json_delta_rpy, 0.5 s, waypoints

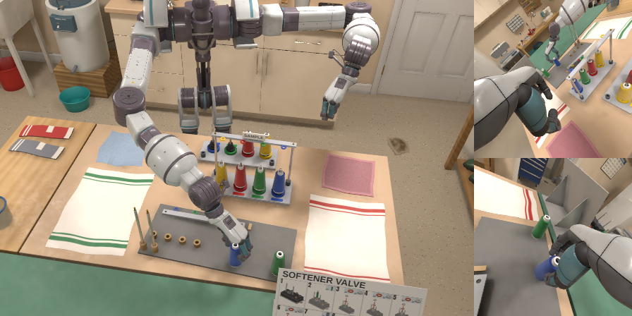R 920 43 94, 0 1 -100, 77 64 1, 47, tips 21 25 153, 33 93 154, 9 92 154. L 524 454 335, 0 0 -100, -77 64 0, 15, tips 24 -33 134, 26 -82 136, 8 -55 93. Base. Camera 1786 -71 1372, -71 9 -69, 12 99 1

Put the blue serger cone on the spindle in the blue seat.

{"right": {"position": {"x": -0.4, "y": 0.3, "z": 0.2}, "grip": 0.25, "thumb": {"thumb_x": 0.1, "thumb_y": 9.3, "thumb_z": 0.1}, "index": {"index_x": 0.0, "index_y": -9.4, "index_z": 0.0}, "middle": {"middle_x": 0.1, "middle_y": -9.3, "middle_z": 0.0}}, "left": {"position": {"x": -0.1, "y": -0.1, "z": 0.2}, "thumb": {"thumb_x": 0.1, "thumb_y": 0.5, "thumb_z": -0.1}, "index": {"index_x": -0.3, "index_y": 0.1, "index_z": -0.1}, "middle": {"middle_x": 0.0, "middle_y": -0.1, "middle_z": 0.2}}, "base": {"forward": 0.1, "left": 0.0, "turn_left": 0.0}}
